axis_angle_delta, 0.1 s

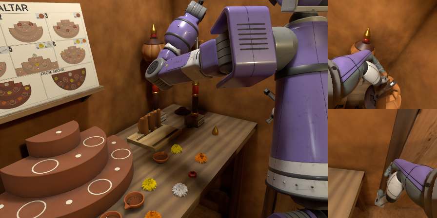R 435 -183 69, 34 22 -91, 54 -84 0, 30, tips 16 16 107, 16 78 108, 6 43 74, -10 40 66. L 625 185 442, 60 -52 -61, -57 -81 12, 2, tips 17 -34 124, 17 -58 126, 6 -45 63, -10 -43 56. Base. Camera -549 451 562, 92 -11 -37, -12 -99 -2

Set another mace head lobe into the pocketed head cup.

right position: 0.0 0.0 0.0; gripper: 3.0; thumb: -0.1 0.1 0.0; index: 0.0 0.0 0.0; middle: 0.0 0.0 0.0; ring: 0.0 0.0 0.0
left position: 0.5 -0.4 0.0; rotation: 0.09 0.07 -0.99 9.1; gripper: 0.0; thumb: 0.2 -1.5 -0.5; index: 0.2 1.6 -0.6; middle: 0.0 0.0 0.0; ring: 0.0 0.0 0.0
base: 0.0 0.0 0.0
